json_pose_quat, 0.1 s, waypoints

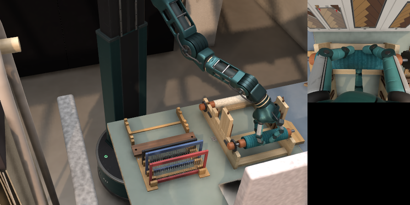R 722 34 123, 32 -13 -94, -78 -60 -18, 43, tips 0 -20 149, 17 10 151, -43 25 153. Base. Camera 1128 -937 1238, -53 49 -70, 67 75 2
{"arm": {"position": [0.722, 0.034, 0.123], "rotation": [0.016, -0.877, 0.449, -0.172], "gripper": 0.043, "thumb": [0.000, -0.020, 0.149], "index": [0.017, 0.010, 0.151], "middle": [-0.043, 0.025, 0.153]}, "base": [0.000, 0.000, 0.000]}

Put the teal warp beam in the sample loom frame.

{"arm": {"position": [0.721, 0.033, 0.121], "gripper": 0.030, "thumb": [0.000, -0.016, 0.147], "index": [0.003, 0.001, 0.143], "middle": [-0.018, 0.010, 0.146]}, "base": [0.001, 0.000, 0.000]}
